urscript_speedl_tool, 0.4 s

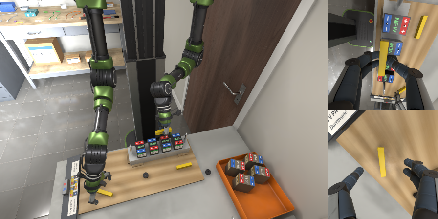R -252 836 264, 1 100 5, 24 -5 97, 91, tips 0 -55 146, 12 54 147, -12 54 147. L 27 713 518, -1 100 4, 29 4 -96, 9, tips 0 13 143, 12 -13 146, -12 -13 147. Base. Camera 901, 3 73 68, 100 -4 0

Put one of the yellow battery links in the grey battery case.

speedl(in_tool([0.001, -0.001, 0.001, 0.00, 0.00, 0.00]), a=5) # right
rq_move(71) # right
set_thumb([0.000, 0.000, 0.000]) # right
set_index([0.000, 0.000, 0.000]) # right
set_middle([0.000, 0.000, 0.000]) # right
speedl(in_tool([-0.039, 0.002, 0.059, 0.02, 0.00, 0.04]), a=5) # left
rq_move(255) # left
set_thumb([0.000, 0.000, 0.000]) # left
set_index([0.000, 0.000, 0.000]) # left
set_middle([0.000, 0.000, 0.000]) # left
set_base([0.000, 0.000, 0.000])
